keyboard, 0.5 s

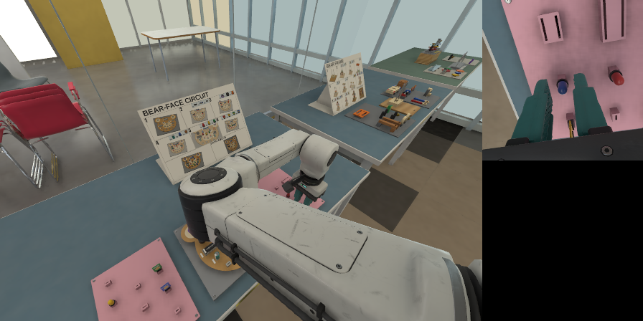R 208 546 386, 0 100 0, -63 0 77, 25. Base. Camera 585, 0 67 74, 100 0 0

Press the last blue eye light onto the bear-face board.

> f3 x25
